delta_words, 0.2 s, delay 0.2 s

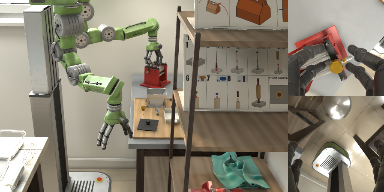R -115 782 1309, 0 100 0, -76 0 -65, 126, tips 18 -74 147, 18 74 147, -18 74 147, -18 -74 147. L 76 700 2145, 6 99 -12, -83 -1 -56, 39, tips 18 27 147, 18 -27 147, -18 -27 146, -18 26 146. Base. Camera 869, 1 40 92, 100 -2 0

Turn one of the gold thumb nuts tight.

R right 0i500500500m500500500r500500500 L right 7 away 13 ccw 54 open 1t500499500i500500500m500501500r500500500 B500500500
